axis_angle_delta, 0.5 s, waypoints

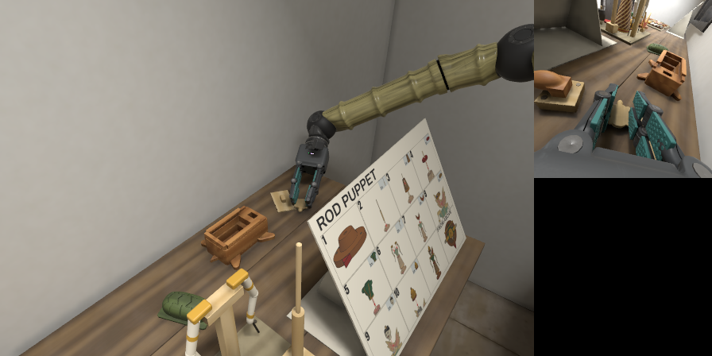R 796 -290 36, -20 85 -48, 97 23 0, 29. Camera 454 333 587, 48 -67 -57, -83 -56 -4

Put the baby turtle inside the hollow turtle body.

position: -0.2 0.4 2.7; rotation: -1.00 -0.05 -0.05 4.4; gripper: 0.2
